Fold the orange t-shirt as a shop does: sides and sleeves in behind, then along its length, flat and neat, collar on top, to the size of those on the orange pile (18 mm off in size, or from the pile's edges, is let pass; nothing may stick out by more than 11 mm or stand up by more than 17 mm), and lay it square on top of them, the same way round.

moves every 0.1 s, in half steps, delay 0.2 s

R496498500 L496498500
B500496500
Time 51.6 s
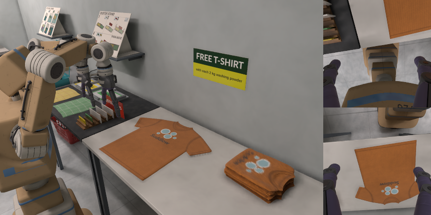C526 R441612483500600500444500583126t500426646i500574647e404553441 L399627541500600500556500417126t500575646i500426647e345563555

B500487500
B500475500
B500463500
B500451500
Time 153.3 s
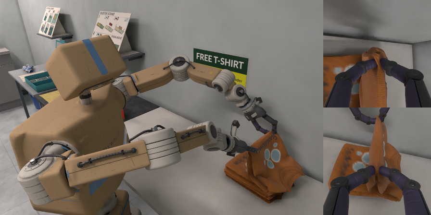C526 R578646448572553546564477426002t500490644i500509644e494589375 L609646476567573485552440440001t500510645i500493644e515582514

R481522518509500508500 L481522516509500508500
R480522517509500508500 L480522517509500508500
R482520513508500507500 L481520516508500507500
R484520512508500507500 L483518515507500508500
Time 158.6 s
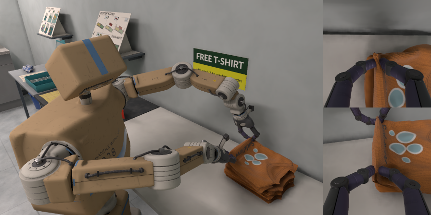C526 R564663465557553563564518426002t500490644i500509644e495606376 L595663493543589512564479426001t500510644i500493644e517588507

R509450483490500490500 L507452484492500493500
R510450481491500492500 L508450482492500493500
R512448477491500492500 L509448479491500492500
R511444475490500490500 L509446476490500490500
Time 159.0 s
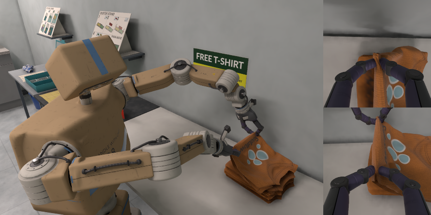C526 R566654462561554558565508425002t500490644i500509644e495598376 L598654490547588508563472428001t500510644i500493644e516584507

R510444473488500491500 L508444474489500488500
R511442471488500491500 L509444472489500488500
R511442468490500490500 L508444470486500487500
R510444466490500490500 L507444468486500487500
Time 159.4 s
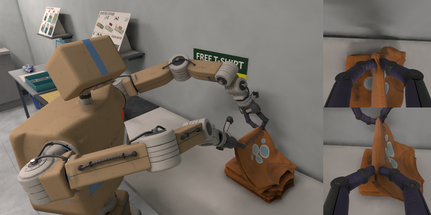C526 R569643457564554554566497425002t500490644i500509644e494589374 L601643484554584501561462430001t500510645i500493644e514580508

R507444468491500492500 L505444469487500489500
R505444469492500493500 L505444472490502490500
R501446474495500496500 L499446475493502492500
R494448478496500498500 L494448478495500496500
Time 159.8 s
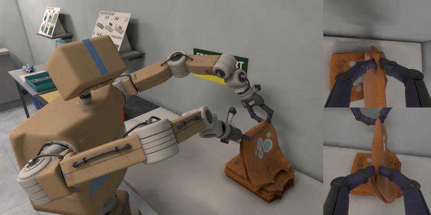C526 R572632450568554550565488425002t500490644i500509644e492581371 L603631478560580493557451434001t500510645i500493644e513576509

R486448476497502499500 L484448477498500501500
R476446475498502501500 L475448473500502504500
R466450469498502504500 L466450469502504508500
R458456467498502504500 L460454468504504511500
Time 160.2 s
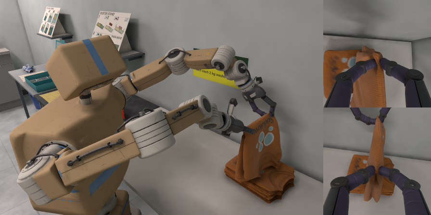C526 R571621445569554549565485425002t500490644i500509644e489574368 L602621473561579490556449435001t500510645i500493644e511571506

R457466465496500505500 L455464466505504513500
R456474463496498505500 L451474464505502513500
R455482462496498505500 L446486467504498514500
R455490462494498506500 L445492469504496514500e482488457
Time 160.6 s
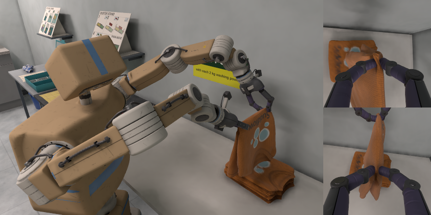C526 R563613439568557547565485425002t500490644i500509644e485566361 L594613466554583491558455432001t500510645i500493644e508566496

R454492460492498507500 L439494471505494516500e478482462
R451492459493498508500 L433496472505490516500e476480459
R451492459493500508500 L431496473503488517500e476486459
R453494458493500508500 L431498473504488519500e473488458
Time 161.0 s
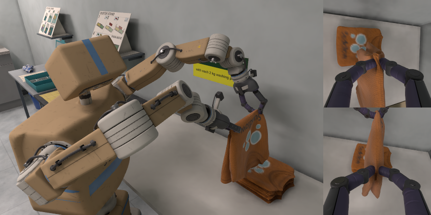C526 R554612431565561546566485427002t500490644i500509644e480561352 L584611460546589495565463433001t500510645i500493644e504562487

R454494460492498507500 L433498476504486519500e471488459
R455496462492498507500 L432498479501484518500e475490461
R456496463492500509500 L435498480501484518500e474492467
R457496465493500508500 L435498480501486518500e473490469
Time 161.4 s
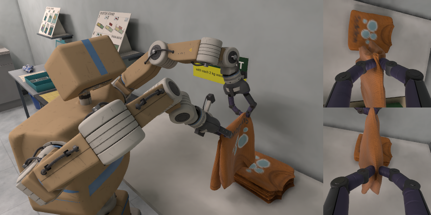C526 R544611422561566544568485428002t500490644i500509644e475557345 L570611454535594501575473439001t500510644i500493644e497558480

R459496469492498507500 L439500482500486516500e479492475
R465498472494498506500 L450498485499488514500e484496481
R478498483496500505500 L468500493499492510500
hold
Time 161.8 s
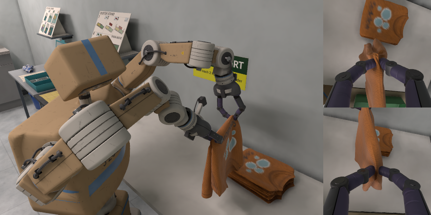C526 R535611414558571541569485429002t500490644i500509644e469555339 L558610449524597505583482448001t500510644i500493644e492555475

R499496503498500501500 L496500505
hold
hold
B495500508
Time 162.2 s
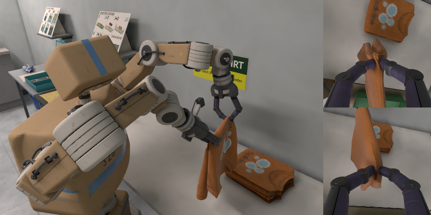C526 R534611413556572540569485429002t500490644i500509644e468554337 L555611449521598505585485449001t500510644i500493644e490554474

R497498502 B487500523
B477500540
B469499553
B463499563
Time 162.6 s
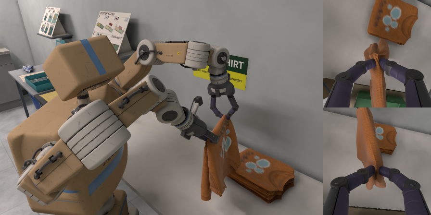C526 R532611418554572542572486432002t500490644i500509644e468554339 L551611454520598506587485453001t500510644i500493644e486554476

B460499569
B461499567
B464499561
B471499550
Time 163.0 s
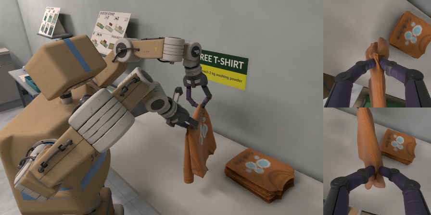C526 R517611439546572551583485446002t500490644i500509644e470554349 L530610479519598510594485470001t500510644i500493644e465554487

B480499535
B490500517
B498499509
B503498514
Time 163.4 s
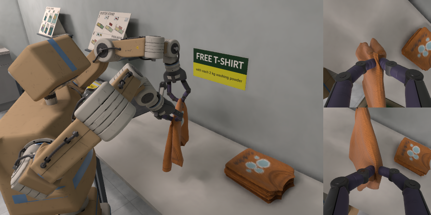C526 R506611452539572557589485457002t500490644i500508644e471554358 L513611493518598512597484482001t500510644i500493644e445554493

B505496526
B507493538
B509491549
B511490559
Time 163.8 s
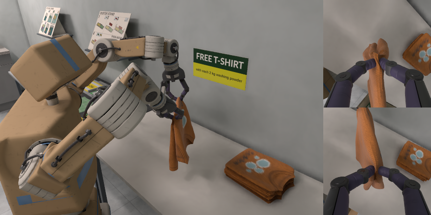C526 R507611457536572559591485462002t500490644i500508644e475554360 L512611498517598513598485487001t500510644i500493644e443555495

B513489567
B514488573
B515488579
B515487581
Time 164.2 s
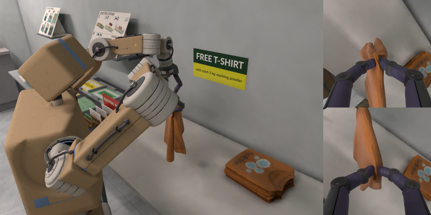C526 R507611472525572564597485479002t500490644i500508643e491554371 L505611514514598516599485505001t500510644i500493644e438554498

B515487582
L495498499 B514487580
B514488579
B514488575
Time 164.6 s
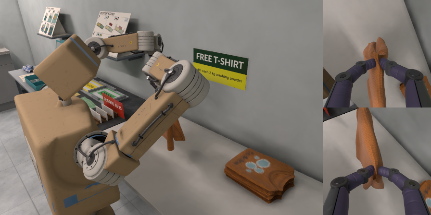C526 R503611493510572568599485502001t500490644i500508643e511554390 L491611533510598519595485527001t500510644i500493644e429554502

B512489566
B511490559
B509492549
B507494539
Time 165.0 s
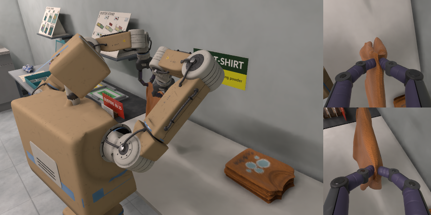C526 R495611510495572569596485522001t500489645i500507643e525554412 L475611547506598520587485547000t500510644i500493644e421554504

B505496527
B503497516
hold
hold
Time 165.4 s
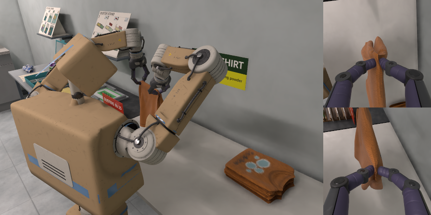C526 R490611518488572568594485532001t500489645i500507643e530554425 L467611552504598521582485555000t500510644i500493644e416554504

hold
hold
hold
hold
hold
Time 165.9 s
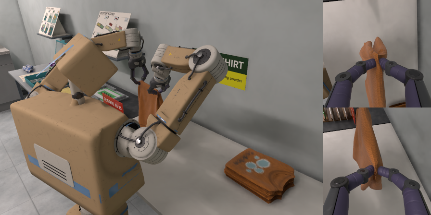C526 R490611518488572568593485533001t500489645i500507643e531554427 L466611552504598521582485556000t500510644i500493644e416554504

hold
hold
hold
hold
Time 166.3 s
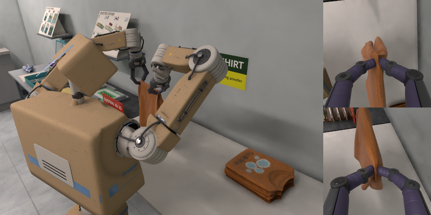C526 R490611518488572568593485533001t500489645i500507643e531554427 L466611552504598521582485556000t500510644i500493644e416554504

hold
hold
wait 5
R506498490497498499500 L498498485498496497500
R515498482495498499500 L502500471494490494500e489490502
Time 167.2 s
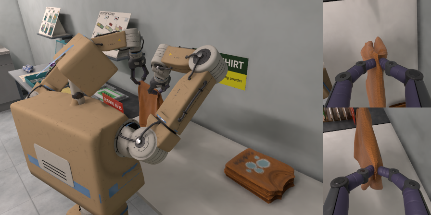C526 R490611518488572568593485533001t500489645i500507643e531554427 L466611552504598521582485556000t500510644i500493644e416554504

R520498475493498500500 L503500461493486492500
R522500474490496499500 L502502460493486492500
R524502474490496499500 L504504459492486493500
R524504474490496499500 L505504460492484493500e487494505
